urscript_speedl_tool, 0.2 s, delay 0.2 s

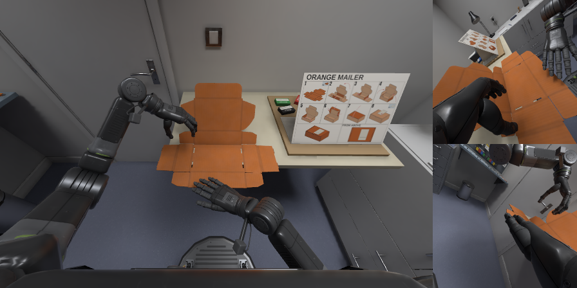R -4 585 191, -24 95 17, -79 -30 53, 30, tips 56 104 74, 27 144 96, 4 154 102, -18 145 98, -40 122 85. L -135 437 414, 6 100 0, -99 6 -11, 71, tips 15 -4 125, 21 -90 126, 4 -91 126, -12 -92 121, -28 -93 108. Base. Camera 1444, 0 77 64, 100 0 0

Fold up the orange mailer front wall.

speedl(in_tool([0.023, -0.051, 0.107, -0.07, 0.00, -0.03]), a=5) # right
rq_move(177) # right
set_thumb([0.000, 0.000, 0.000]) # right
set_index([0.000, 0.000, 0.000]) # right
set_middle([0.000, -0.005, 0.006]) # right
set_ring([0.000, 0.000, 0.000]) # right
set_little([0.000, 0.000, 0.000]) # right
speedl(in_tool([0.022, -0.171, 0.103, -0.02, -0.01, -0.03]), a=5) # left
rq_move(63) # left
set_thumb([0.000, 0.000, 0.000]) # left
set_index([0.000, 0.000, 0.000]) # left
set_middle([0.000, 0.000, 0.000]) # left
set_ring([0.000, 0.000, 0.000]) # left
set_little([0.000, 0.000, 0.000]) # left
set_base([0.000, 0.000, 0.00])
